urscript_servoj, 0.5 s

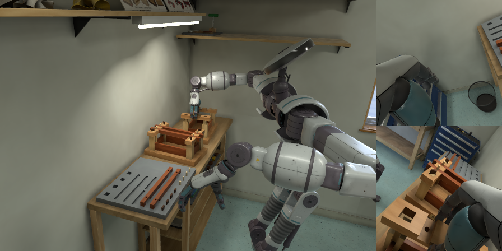R joints 96 96 -88 89 129 -81 -84, 452 -655 204, -7 2 -100, 29 96 0, 43, tips 21 26 153, 30 89 154, 5 90 154. L joints 105 104 -88 131 72 -58 32, 479 496 266, 0 0 -100, -100 0 0, 119, tips 22 14 152, 30 -130 154, 6 -130 154. Torso joints 527. Base. Camera 563 1358 920, -2 -93 -37, -100 2 2
servoj([1.6787, 1.6743, -1.5383, 1.5616, 2.2466, -1.4146, -1.4637]) # right
rq_move(163) # right
set_thumb([0.021, 0.026, 0.153]) # right
set_index([0.030, 0.089, 0.154]) # right
set_middle([0.005, 0.090, 0.154]) # right
servoj([1.8359, 1.8226, -1.5382, 2.2883, 1.2637, -1.0171, 0.5563]) # left
rq_move(0) # left
set_thumb([0.022, 0.014, 0.152]) # left
set_index([0.030, -0.130, 0.154]) # left
set_middle([0.006, -0.130, 0.154]) # left
set_torso([0.527])
set_base([0.000, 0.000, 0.0000])

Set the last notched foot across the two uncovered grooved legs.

servoj([1.6705, 1.6790, -1.5455, 1.5701, 2.2438, -1.3862, -1.4689]) # right
rq_move(196) # right
set_thumb([0.022, 0.043, 0.150]) # right
set_index([0.030, 0.079, 0.152]) # right
set_middle([0.006, 0.084, 0.153]) # right
set_base([0.000, 0.000, -0.0001])
